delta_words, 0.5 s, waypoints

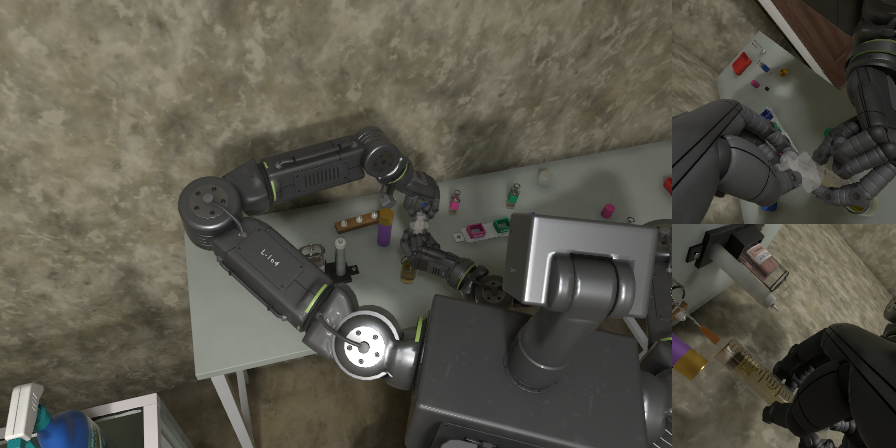R 162 852 667, -18 0 98, -98 -1 -18, 12, tips 11 24 105, 20 48 105, 5 49 105, -9 36 47, -18 35 43. L 162 802 672, -1 100 0, -98 -1 -18, 2, tips 12 -33 103, 18 -54 106, 4 -42 104, -9 -36 47, -18 -35 43. Base. Camera 1902, 0 78 63, 100 0 0

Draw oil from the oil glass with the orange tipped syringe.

R down 4 near 1 tipaway 0 close 11t511545473i494476486m500490495r500500500l500500500 L right 1 up 7 away 2 tipright 1 close 2t507474487i498521491m501503499r500500500l500500500 B500500500
